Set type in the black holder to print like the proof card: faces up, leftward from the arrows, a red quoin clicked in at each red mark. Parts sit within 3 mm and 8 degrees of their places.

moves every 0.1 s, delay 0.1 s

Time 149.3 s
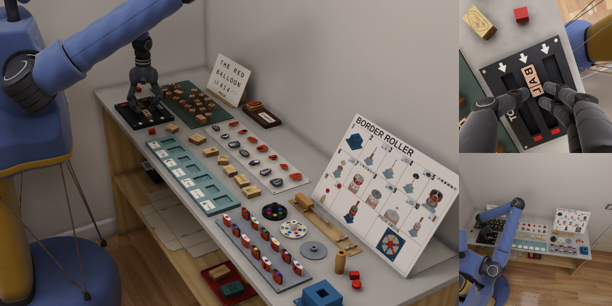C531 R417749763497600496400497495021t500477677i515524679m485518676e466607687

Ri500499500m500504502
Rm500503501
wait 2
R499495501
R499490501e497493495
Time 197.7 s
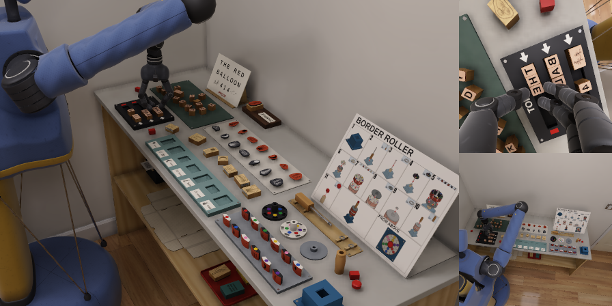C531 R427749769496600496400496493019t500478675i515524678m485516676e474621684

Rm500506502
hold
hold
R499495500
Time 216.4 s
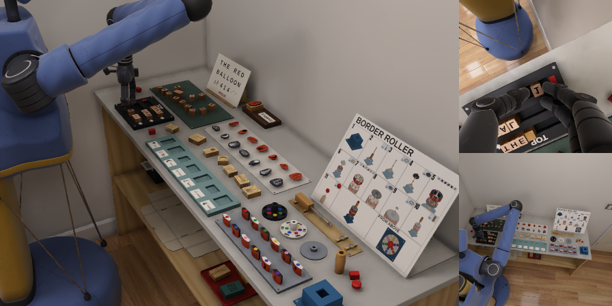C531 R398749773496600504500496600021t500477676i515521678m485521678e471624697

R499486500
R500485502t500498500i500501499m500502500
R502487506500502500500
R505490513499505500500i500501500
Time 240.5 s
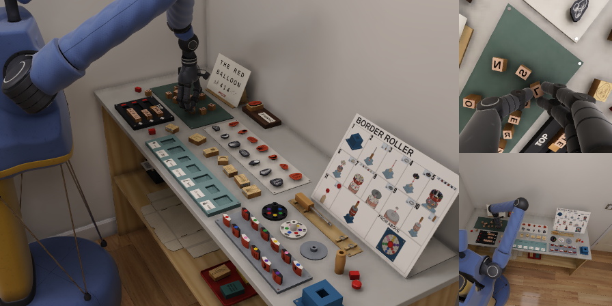C531 R462748766500600500451500413009t500484676i515519678m485512676e464599676

R495484501500505500500
R492491501500510500500
R485494502500521500500e501502500
R478494503500532500500e503504500
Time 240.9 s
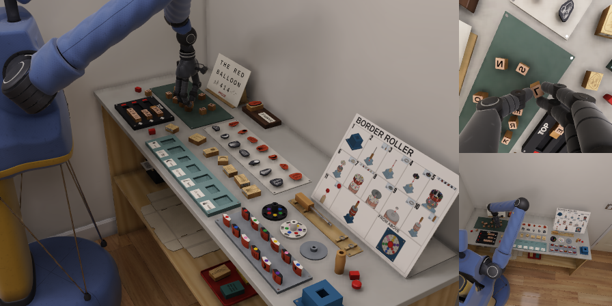C531 R460742767500600501442500418009t500484676i515519678m485512676e462596674

R472494504500539500500e505507500
R470496504500542501500e507510501
R469498504500544501500e508512502
R470499503500543501500e507512503
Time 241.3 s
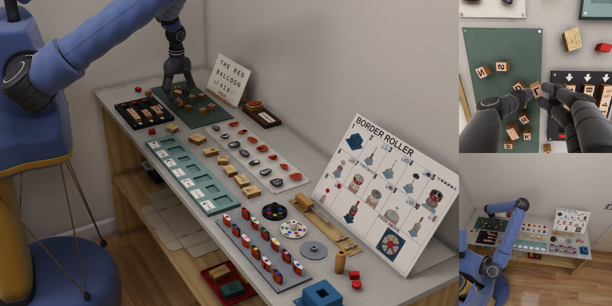C531 R449740768500600501407500463009t500484676i515519678m485512676e464598674

R470499504500543501500e507512504
R470499504500543501500e506511506
R470499504500542501500e506511507
R471499503500542501500e505511507
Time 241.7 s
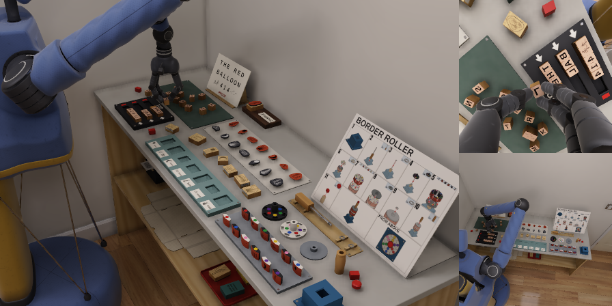C531 R435740769499600502405499531009t500484676i515519678m485512676e466603677

R471499503500543501500e505511508
R470500503500543502500e504511510
R470500504500543502500e504511511
R471501504500542502500e503511512
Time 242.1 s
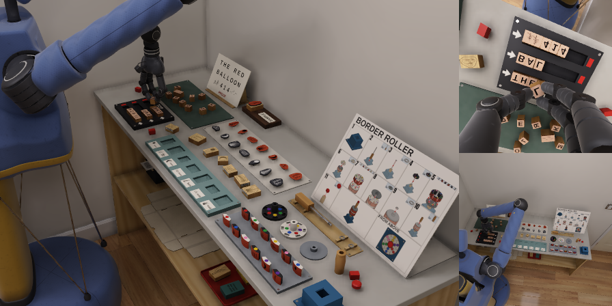C531 R423740771499600502441497580009t500484676i515519678m485512676e467606681

R471502503500541502500
R474503503500537501500
R480504502500528501500
R486506502500518501500
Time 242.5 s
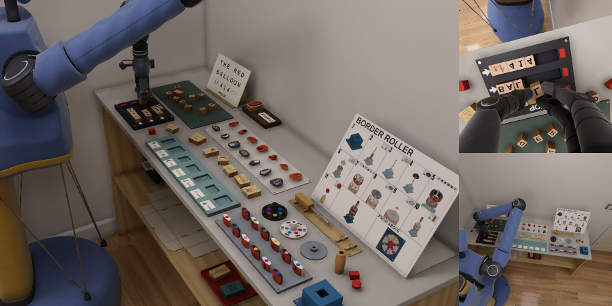C531 R414742772499600503485497599009t500484676i515519678m485512676e468609686

R494510501500509501500
R498512501e502508505
R499508500e501504502
Re501502501
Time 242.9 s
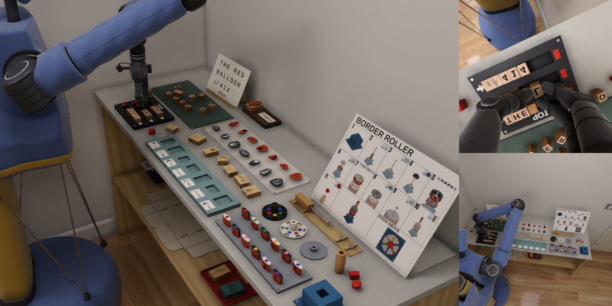C531 R412746772498600503497497600009t500484676i515519678m485512676e469613689

hold
R499499501
hold
hold
hold
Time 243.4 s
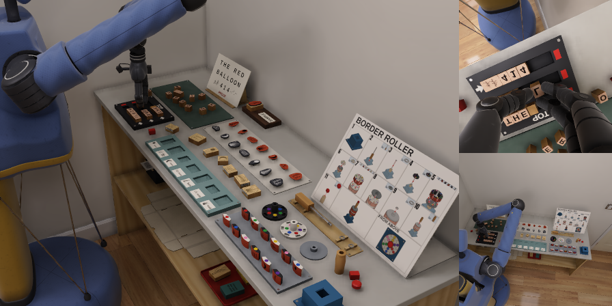C531 R412746772498600503496497600009t500484676i515519678m485512676e469613689

R499499501
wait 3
R499501500
R500503499500501502500
R500505499500502503500
R500505499500501502500
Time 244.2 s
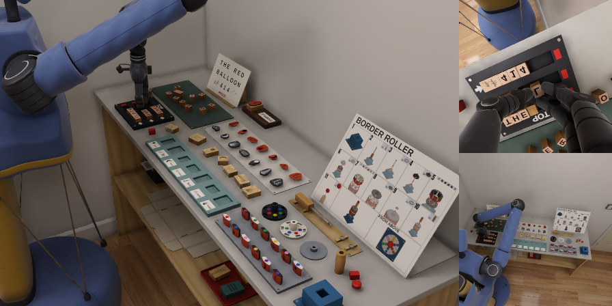C531 R412747772496600503497497600009t500484676i515519678m485512676e470616688

R499504500
R499502501
R499501501t500502500i500495499
Rt500501500i500500501
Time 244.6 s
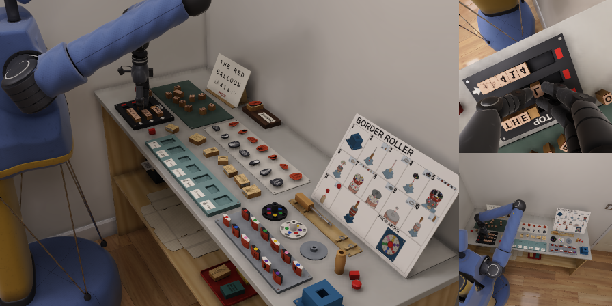C531 R412749772495600503498496600009t500484676i515519678m485512676e471617688

R499500500t500499500i500502500m500502500
Rt500497499i500503499m500503500
Rt500496499i500503499m500504500
Rt500497500
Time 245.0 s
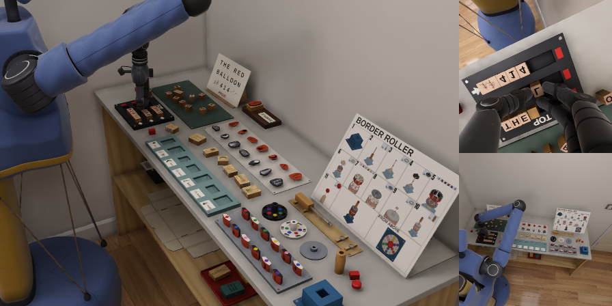C531 R412749772495600503498496600012t500483676i515521678m485514676e471617688

Rt500497500i500501500m500504500
Ri500498500m500504501
Ri500498500m500504501
Rt500499500
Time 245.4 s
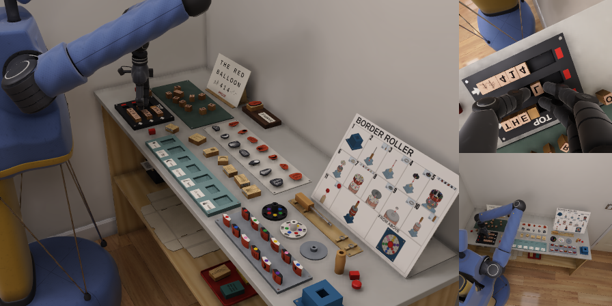C531 R412749772495600503498496600019t500479676i515522678m485518677e471617688

Rt500499501m500502501
hold
hold
R499495500
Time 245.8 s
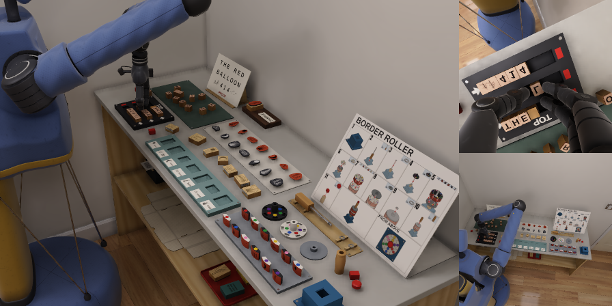C531 R412749772495600503498496600021t500477677i515521678m485521678e471617688

R499490500
R499486500
R499485502t500496500i500504500m500505500
R502487505500502500500
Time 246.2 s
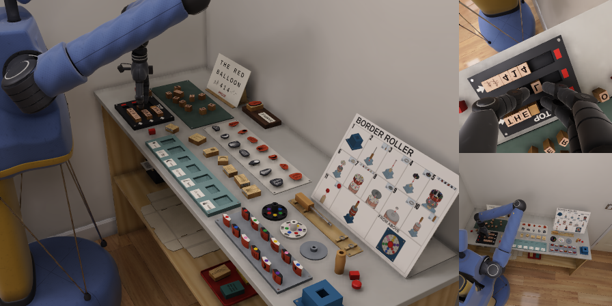C531 R412746771495600504498496600021t500477677i515521678m485521678e471615687

R507491510499505500500t500496500
R517493519499510499500e498498505
R525494528499514499500e497500510
R532497536498518499500e497505516
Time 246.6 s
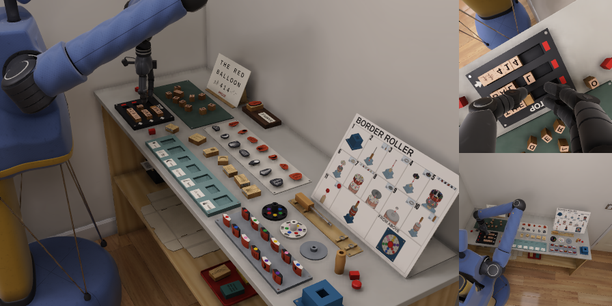C531 R419741779496600503511497599030t500473677i515525678m485526678e469613688

R537501541498521499500e497509522
R539502544499523498500e497511524
R539502543499522497500e496511526
R536504539499520497500e495513527
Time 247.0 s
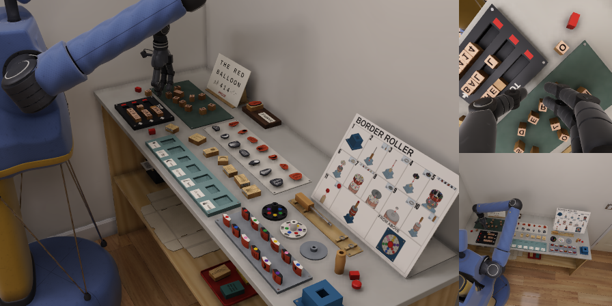C531 R433742794497600501537500593030t500473677i515525678m485526678e468616696

R531505535500518498500e496513524
R522507525500513498500
R514507516500508498500
R506505508500504498500
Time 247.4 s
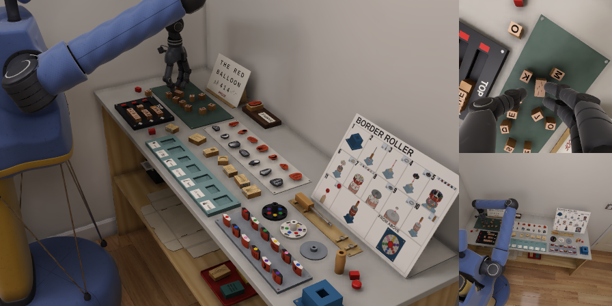C531 R445745806499600500557501582030t500473677i515525678m485526678e466620705

R501502503
hold
R498500500501500500500
hold
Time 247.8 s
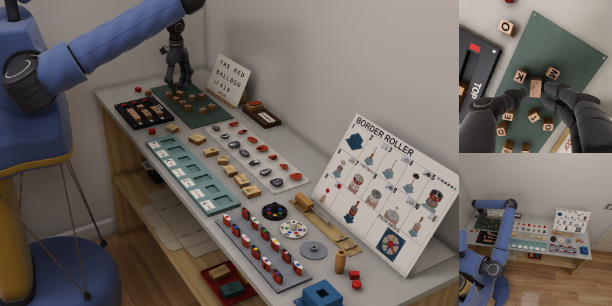C531 R446746807500600500559500581030t500473677i515525678m485526678e466622708

hold
hold
R499501501
R499503501500499500500
R498505500
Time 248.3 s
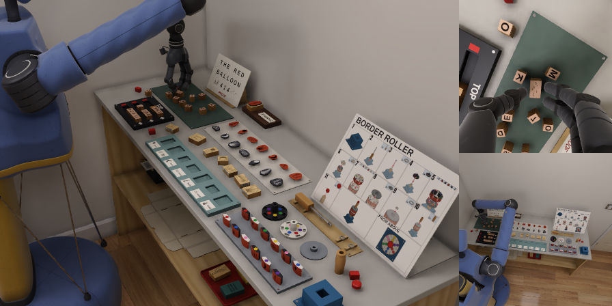C531 R446747808500600500559500581030t500473677i515525678m485526678e466623707

R498505500
R499505500
R499504501
R499504501
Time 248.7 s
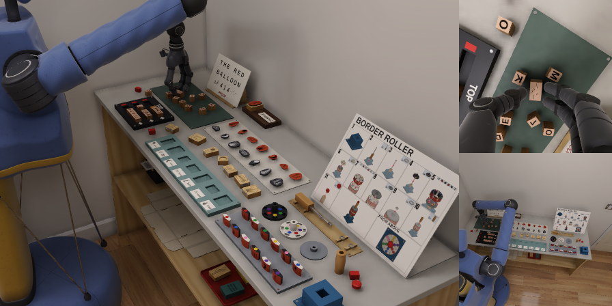C531 R446750808500600500558500581030t500473677i515525678m485526678e467624708

R499504500
R499503500
hold
hold
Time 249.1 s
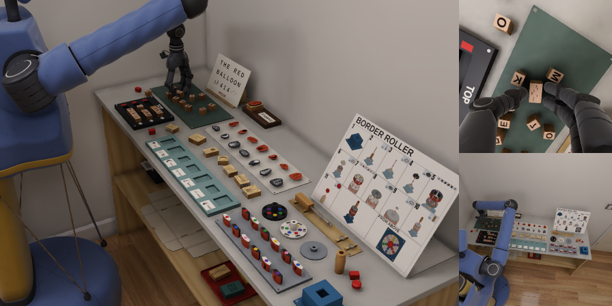C531 R446751808500600500558500581030t500473677i515525678m485526678e467625708

Rt500506500i500495500m500495500
hold
hold
Rt500501500i500501500m500499500
Rt500503498i500498499m500498499
